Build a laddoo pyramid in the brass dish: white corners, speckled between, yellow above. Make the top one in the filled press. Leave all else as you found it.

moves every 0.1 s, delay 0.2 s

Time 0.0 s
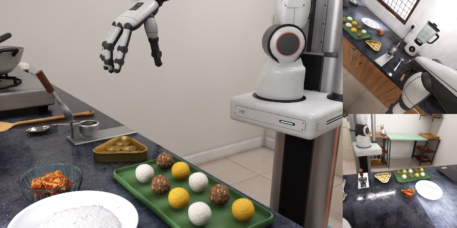C516 R475539524501600500427501431136t521485675i530648677m506649678r482650673l460647646e590435546

hold
Ri499500500m500497500
Ri497500500m500473498r500485502l500497502
Ri494500500m501438479r501441491l502469509
Ri493500499m502423446r502416458l509424494
Rm503444439r503429424l511413454
Rm502476456r501467433l506445432
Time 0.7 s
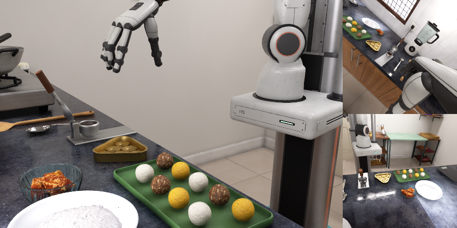C516 R475539524501600500427501432119t521485675i525648677m506601667r483609671l461627654e590435546

Rm501495483r501494465l502484452
Rm500498491l499503479
Ri499501500m500500493r501500498l501501494
R502500494500499500500t500506501i499496500m500500495l501501495
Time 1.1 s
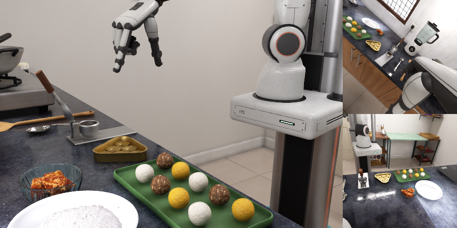C516 R475538524501600500427501432097t521484675i522643678m509562612r485557596l469554591e590435546

R503501485500498500500t500511501i500490500
R506503472500497500500t500513501i500488500
R508504460500496500500t500513500i500489500
R510504454500495500500t500512500i500488500
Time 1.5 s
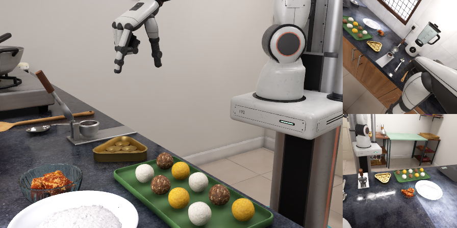C516 R476539520501600500428501430084t522493676i521635678m509562606r486557594l470555585e590435546

R510504452499494500500t500513500i500488500
R510504453499494501500t500513500i500489500
R510504453499495501500t500512500i500488500
R510504453499495500500t500511500i500488500
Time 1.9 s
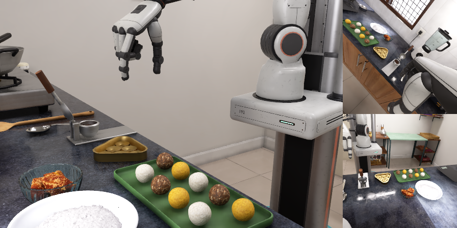C516 R480541500501600501434502425061t522509677i521620678m509562606r486557594l470555585e589435546

R510504454498494500500t500510500i500488500
R510504453498494500500t500510500i500488500
R510504454498495500500t500509500i500494500
R510504453498495500500t500510500i500494500
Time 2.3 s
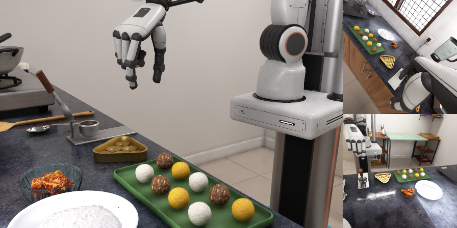C516 R484543480501600501441502419040t522522677i522606678m509562606r486557594l470555585e584435544

R510504453499495501500t500499500i500498500
R510504453499494501500t501507499i501487498m500500498r500501498l500500498
R510504453498494500500t500502500i500497500m500501500r500501500l501500500
R509504453498495500500t499504500m500500501
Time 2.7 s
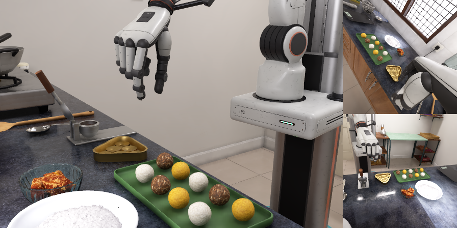C516 R488545459500600502447502415030t522530677i522600678m509562605r486557594l470555585e578436539

R509504454498495500500t499499500i499503500r500500501
R510504454498495500500t501510498i501490497m500500498r500500498l500500498
R510505453498495500500t500502500i499501500m500501500r500500499l500500499
R509509455499494501500t500504500i500497500m500500499r500500499
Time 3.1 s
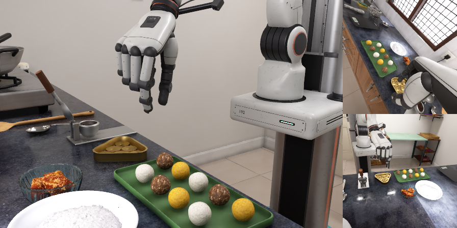C516 R492547439501600501454501411024t521533676i522596678m509562606r486557594l470555585e571438531

R509517458499494501500t499497501i499506501m500500502r500500501l500500501
R507521467498496500500m500500501
R505520478498497500500
R502512490498498500500
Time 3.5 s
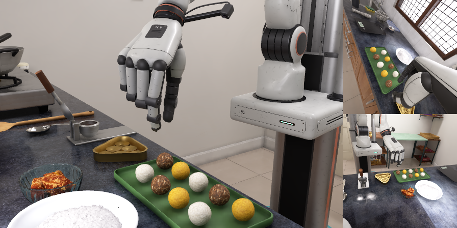C516 R496553420500600502462502408020t521537676i522595678m509562605r486557593l470555584e565442519

R501505497
hold
hold
hold
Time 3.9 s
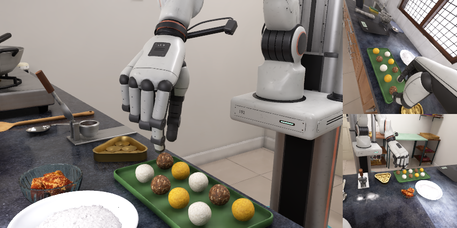C516 R497558415500600500464500407022t521536676i522597678m509562606r486557594l469555584e563444517

hold
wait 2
R500498502
hold
hold
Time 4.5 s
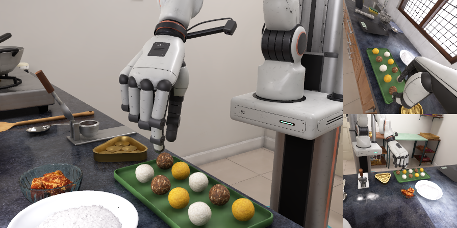C516 R497558416500600500464500407022t521536676i522597678m509562606r486557594l469555584e563444517

R501499501
hold
R501500501
R500505501
R500512501
R500518500
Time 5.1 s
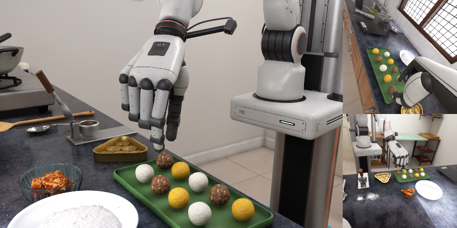C516 R497558416500600500464500407022t521536676i522597678m509562606r486557594l469555584e563444517

R500520500500500501500t500503500i499499500
R500517501t500505500i499497500
R500510501
R500504501t500504500i500496500
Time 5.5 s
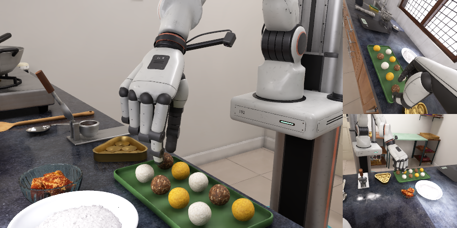C516 R497566416500600500464500407021t521537676i521596678m509562606r486557594l469555584e560446514

Rt500503500i500496500
Rt500503500i500496500
Rt500501500i500499500
R500497501t500504499i500496499m500500497r500500497l501500498
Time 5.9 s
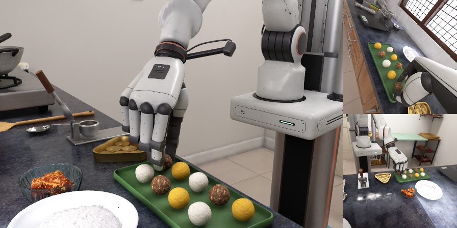C516 R497568415500600500464500407015t521542677i521593678m509562605r486557594l469555584e560446513

R500489502m500499495r500500496l501501496
R498480504t500505499i500495499r500500496
R488470511i501495499m500500495r500500496l501501496
R475468521m500500495r500500496l500501497
R463480531r500501496l500501497
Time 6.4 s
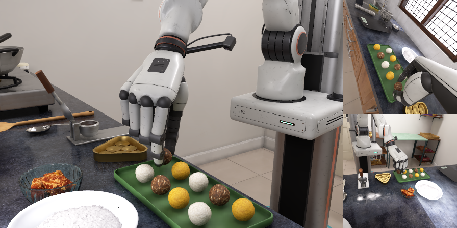C516 R496563417500600500464500407013t521542676i521592678m509561601r486557590l470556581e562444517

R456496537m500501496l500501497
R454504538i500496499r500501498
R458506535r499502498
R471508525
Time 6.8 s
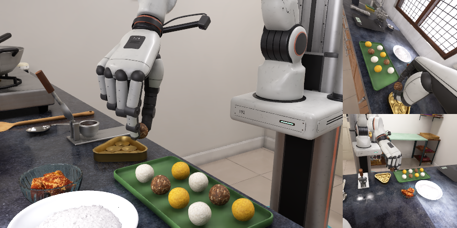C516 R479556430500600500464500407014t521542677i522592678m509562595r486558585l469558577e556445521

R483508515
R493504507
hold
hold
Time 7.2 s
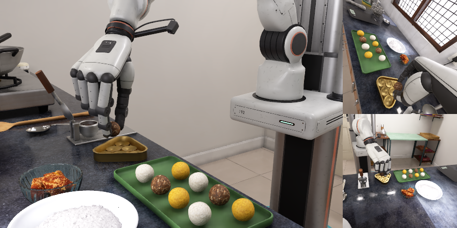C516 R468560439500600500464500407014t521542677i522592678m509563594r486559584l469558576e551447522

hold
hold
R501500501
R501505501
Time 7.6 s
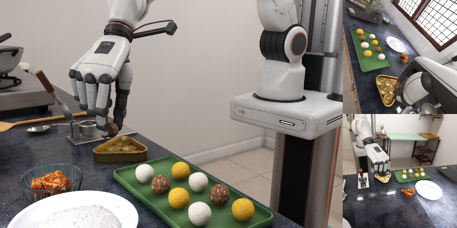C516 R468560439500600500464500407014t521542677i522592678m509563594r486559584l469558576e551447522

R501510500
R501514500
R501514501t500504499i500497499
R501511501500500500500t500501500i500499500
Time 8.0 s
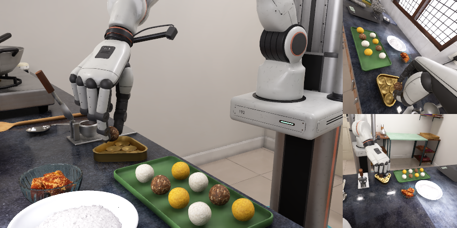C516 R468564439500600500464500407014t521542677i522592678m509563594r486559584l469558576e550448521

R500506501t500499500i500501500
Rt500498500i500501500
R501500501t500498500i500502500
Rt500497500i500503500
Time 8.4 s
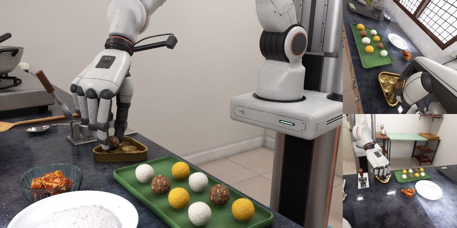C516 R468567439500600500464500407016t521541677i522593678m509563594r486559584l469558576e549449520

Rt500497500i500504500
Rt500496500i500502500m500500503r500499503l500499502
R500495501r500501504l501498505
R500487501m500500503r500501505l501498505
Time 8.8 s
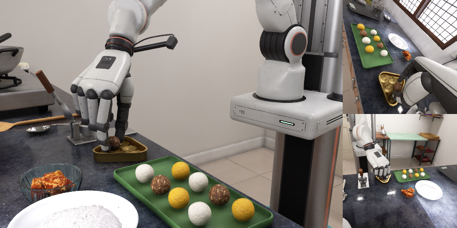C516 R468567439500600500464500407021t521537677i522597678m509563595r486559584l469558576e549449520

R506477494m500500503r500501504l501499506
R517471482500499500500m500500503l500500502
R528475470500498500500m500500503r500499502l500500503
R536487461500498500500m499500503r500499502
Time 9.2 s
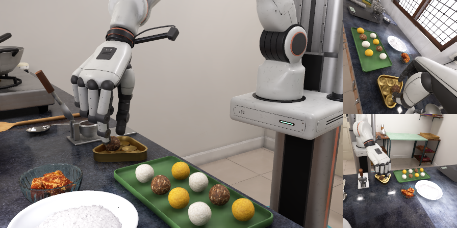C516 R471559435500600500465500406023t521536677i522597678m509562599r486560590l470556583e553446521

R540496456500498500500m499500503
R541499454500498500500m500500503r500499502
R540498456500498500500m500500503
R541498456499498500500m500500503r500499501
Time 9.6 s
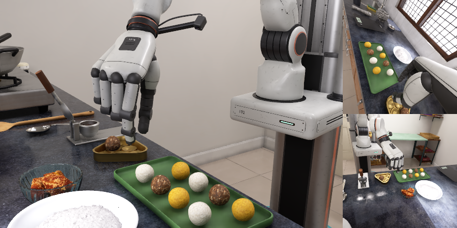C516 R487556417500600501467501406022t521536677i522597678m509562602r486558592l469556585e558446516

R541498456499498500500r500499501
R541499456499498500500
R540499457499498499500
R539501458499498499500
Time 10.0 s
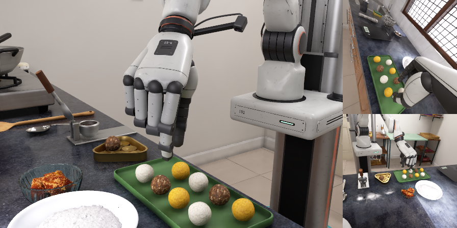C516 R504556398500600501470501405022t521536677i522597678m509562605r486557594l469556585e563448508

R532503465
R521507478499499500500
R510506490
R503502497
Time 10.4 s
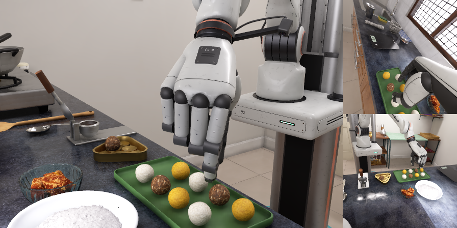C516 R518558383500600502472502404022t521536677i522597678m509562605r486557594l469556585e565452500

hold
hold
hold
R499504502499500500500
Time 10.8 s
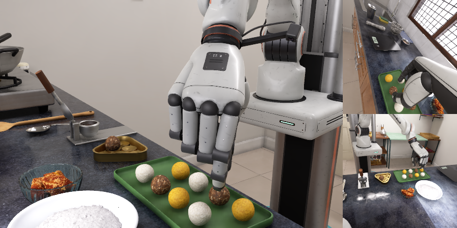C516 R519559381500600501472501404022t521536677i522597678m509562605r486557594l469556585e565452499

R499510502
R499517502499500500500
R499519502t500503500i499497500
R499516502t500505500i499495500
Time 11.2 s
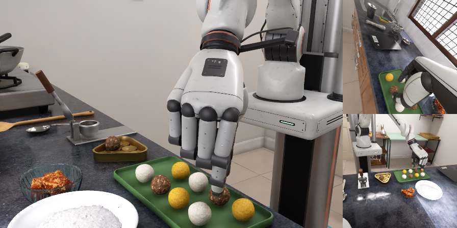C516 R519563382500600500472500404022t521536677i522597678m509562605r486557594l469556585e564453498

R500509501
R500503501t500505500i500494500
Rt500504500i500494500
R500499502t500501500i500498500
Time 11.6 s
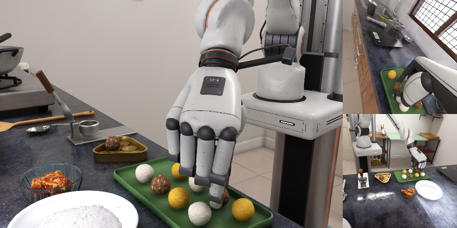C516 R518568382500600500472500404016t521541677i521593678m509562605r486557594l469556585e564454496

Rt501504498i501495498m500500498r500500497l501500498
Rm500500495r500500496l501501496
Rt501507499i501493499r500500496
R500494501t500507499m500500495r500500496l501501496
R500484501m500500496r500500496l500501497
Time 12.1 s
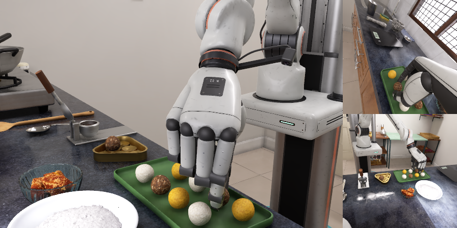C516 R518568382500600500472500404014t522541676i522591678m509562602r486557591l470556582e564454497

R494474507499505500500m500500496r500501496l500501497
R484467519500514500500m500500496r500501497l500501497
R473472531500521499500
R464486540500525500500r499502498
